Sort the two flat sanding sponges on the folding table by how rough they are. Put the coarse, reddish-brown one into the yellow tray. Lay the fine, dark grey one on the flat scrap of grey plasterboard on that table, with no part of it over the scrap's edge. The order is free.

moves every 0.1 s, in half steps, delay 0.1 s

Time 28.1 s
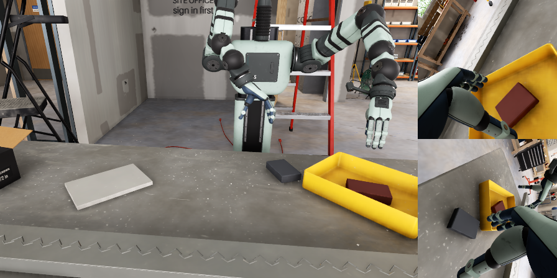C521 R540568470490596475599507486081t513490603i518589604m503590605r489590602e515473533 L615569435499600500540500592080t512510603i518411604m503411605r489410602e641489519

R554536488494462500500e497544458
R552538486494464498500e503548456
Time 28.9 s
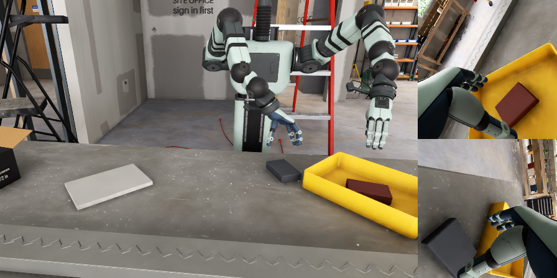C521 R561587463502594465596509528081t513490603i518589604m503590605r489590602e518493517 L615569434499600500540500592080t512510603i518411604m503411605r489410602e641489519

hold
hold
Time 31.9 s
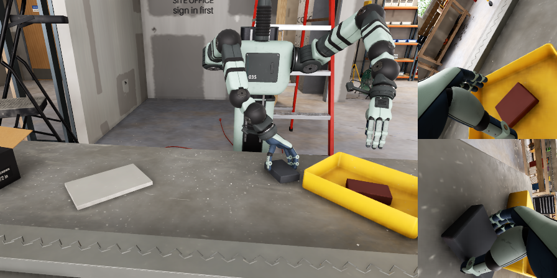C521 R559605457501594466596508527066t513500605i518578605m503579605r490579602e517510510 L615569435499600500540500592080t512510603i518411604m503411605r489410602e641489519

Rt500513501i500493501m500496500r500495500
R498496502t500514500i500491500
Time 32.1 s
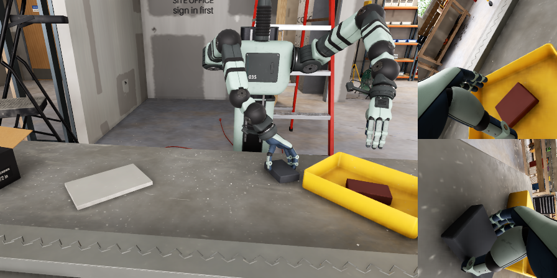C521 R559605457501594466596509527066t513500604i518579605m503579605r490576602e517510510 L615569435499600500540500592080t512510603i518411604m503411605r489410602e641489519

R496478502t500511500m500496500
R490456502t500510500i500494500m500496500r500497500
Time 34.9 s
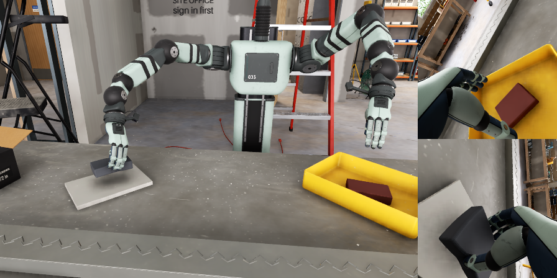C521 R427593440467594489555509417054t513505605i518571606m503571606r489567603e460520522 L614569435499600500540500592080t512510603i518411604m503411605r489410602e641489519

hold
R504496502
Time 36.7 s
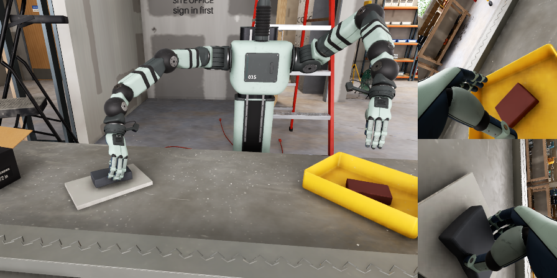C521 R427602440467593488555509417054t513505605i518571606m503571606r489567602e459527521 L614569435499600500540500592080t512510603i518411604m503411605r489410602e641489519

hold
hold
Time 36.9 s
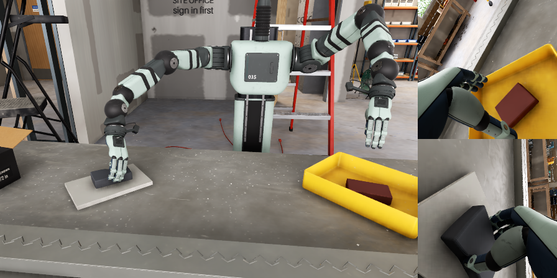C521 R427602440466593488555509417054t513504605i518571606m503571606r489567602e459528521 L614569435499600500540500592080t512510603i518411604m503411605r489410602e641489519

hold
Rt500502500i500501500m500502500r500502500
R502500504t499494500i500509500m500510500r500511501
Rt500487499i500513500m500516500r500518500
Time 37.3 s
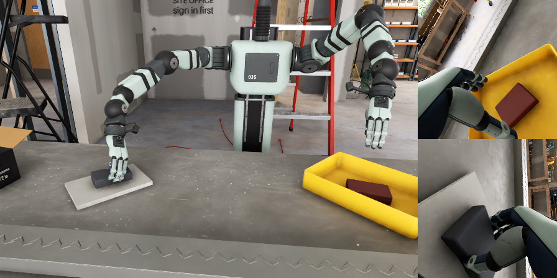C521 R427602440466593488555509417055t513504605i518572606m503572606r489567602e459528521 L614569435499600500540500592080t512510603i518411604m503411605r489410602e641489519

Rt500488499i500513499m500515500r500519499
Rt500491498i500509498
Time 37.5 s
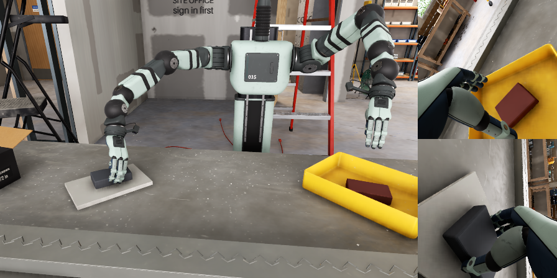C521 R427603440466593488555509417071t512497604i518580606m503581606r489578603e459528521 L614569435499600500540500592080t512510603i518411604m503411605r489410602e641489519

Rt500497499i500504499
L502498504
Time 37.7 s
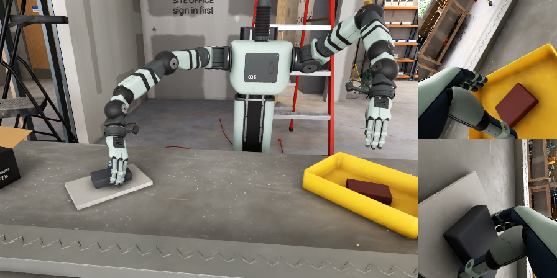C521 R427603440466593488555509417081t513490603i518587605m503589606r489589602e459528521 L614569434499600500540500592080t512510603i518411604m503411605r489410602e641489519

hold
hold
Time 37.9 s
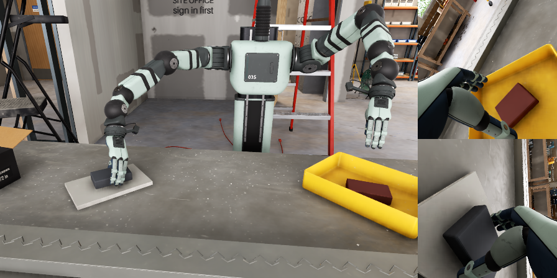C521 R427603440466593488555509417081t513489603i518589604m503589606r489590602e459528521 L614569435499600500540500592080t512510603i518411604m503411605r489410602e641489519

hold
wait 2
R502484504
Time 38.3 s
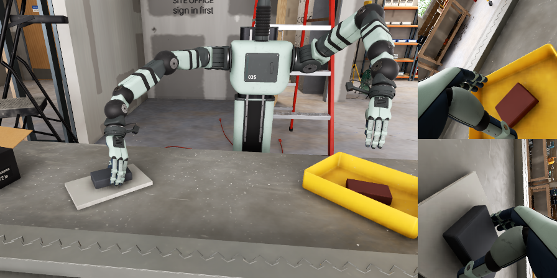C521 R427603440466593488555509417081t513490603i518589604m503589606r489590602e459528521 L614569435499600500540500592080t512510603i518411604m503411605r489410602e641489519

R502464504
R504438504
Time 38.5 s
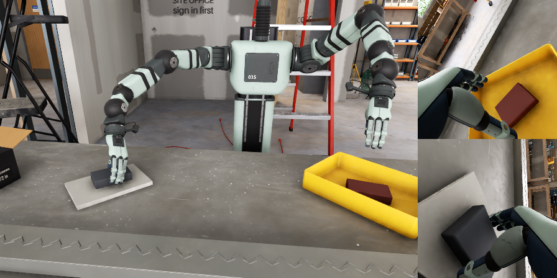C521 R427601440466593488555509417081t513490603i518589604m503589606r489590602e459527521 L614569435499600500540500592080t512510603i518411604m503411605r489410602e641489519

R504416504
R508404514
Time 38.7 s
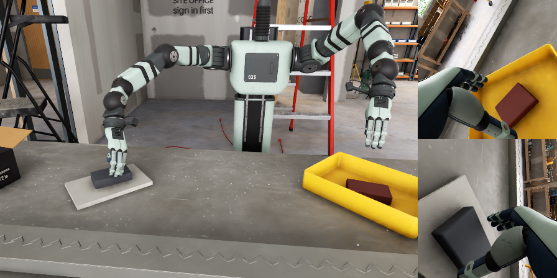C521 R427594440467593488555509417081t513490603i518589604m503589606r489590602e460522522 L614569435499600500540500592080t512510603i518411604m503411605r489410602e641489519

R515404524
R521410535e511404530
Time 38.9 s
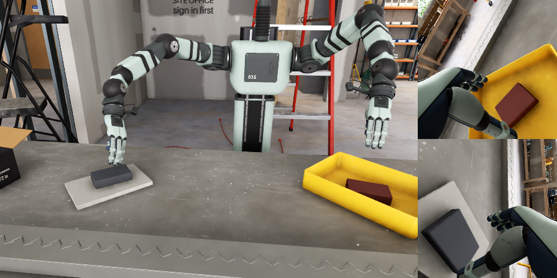C521 R428584442467593488555509417081t513490603i518589604m503589606r489590602e460514523 L614569435499600500540500592080t512510603i518411604m503411605r489410602e641489519

R525422545
R523440543
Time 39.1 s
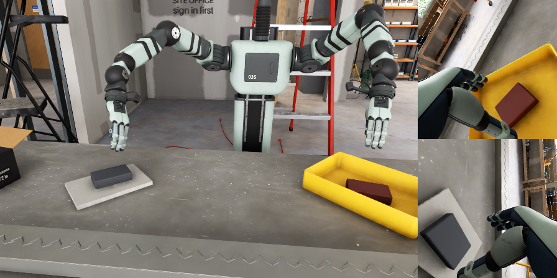C521 R430575445467593487555508417081t513490603i518589604m503589606r489590602e462503526 L614569435499600500540500592080t512510603i518411604m503411605r489410602e641489519

R517458534
R511478518
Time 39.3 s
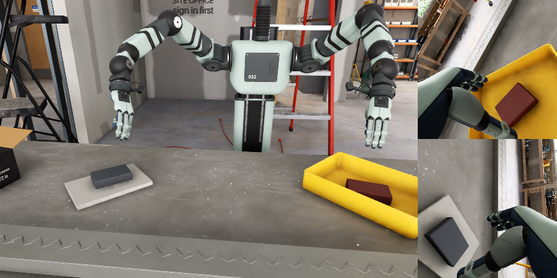C521 R432569450467593487555508417081t513490603i518589604m503589606r489590602e463494530 L614569435499600500540500592080t512510603i518411604m503411605r489410602e641489519

R504492508
hold
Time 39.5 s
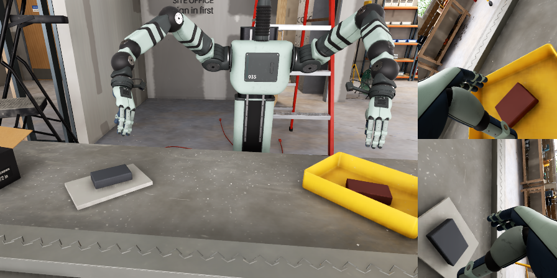C521 R433568451467593488555509417081t513490603i518589604m503589606r489590602e464491532 L614569435499600500540500592080t512510603i518411604m503411605r489410602e641489519

hold
hold
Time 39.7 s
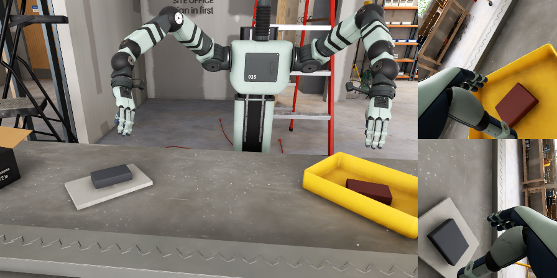C521 R433568451467594488555509417081t513490603i518589604m503589606r489590602e464490532 L614569435499600500540500592080t512510603i518411604m503411605r489410602e641489519

hold
hold
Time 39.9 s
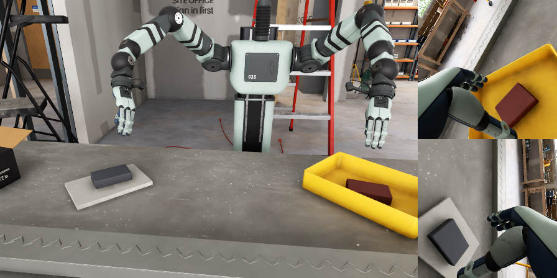C521 R433568451467594488555509417081t513490603i518589604m503589606r489590602e464490532 L614569435499600500540500592080t512510603i518411604m503411605r489410602e641489519

hold
hold
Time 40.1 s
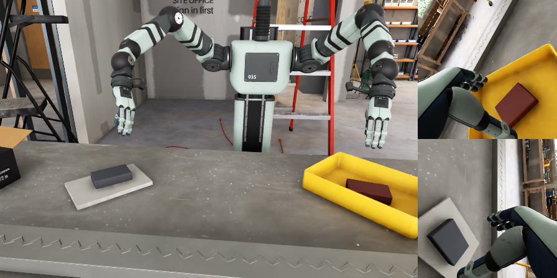C521 R433568451467594488555509417081t513490603i518589604m503589606r489590602e464490532 L614569435499600500540500592080t512510603i518411604m503411605r489410602e641489519

hold
hold
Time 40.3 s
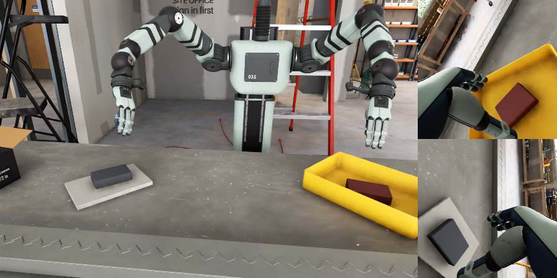C521 R433568451467594488555509417081t513490603i518589604m503589606r489590602e464490532 L614569435499600500540500592080t512510603i518411604m503411605r489410602e641489519

done
